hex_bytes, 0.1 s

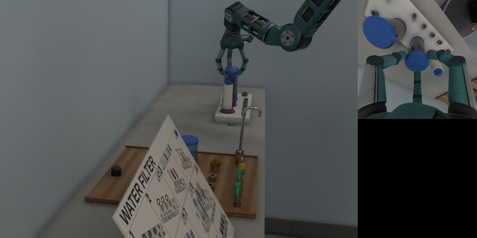R 211 380 1784, 0 100 -1, 1 -1 -100, 55, tips 0 -36 152, 31 18 152, -31 18 152. Base. Camera 554, 0 31 95, 100 -1 0

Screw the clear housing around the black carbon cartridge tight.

8008008008127F473CA8B80081C8007F380080080D7F3800800800800
